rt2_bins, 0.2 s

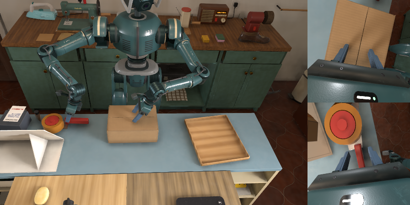R 432 -379 65, -2 -37 -93, -100 6 0, 55. L 482 -17 120, 2 -50 -86, -100 -3 -1, 60. Base. Camera 1347 -24 1056, -71 9 -69, 6 100 6

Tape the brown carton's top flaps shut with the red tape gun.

0 128 127 111 128 129 127 128 128 128 128 128 128 128 119 128 128 128
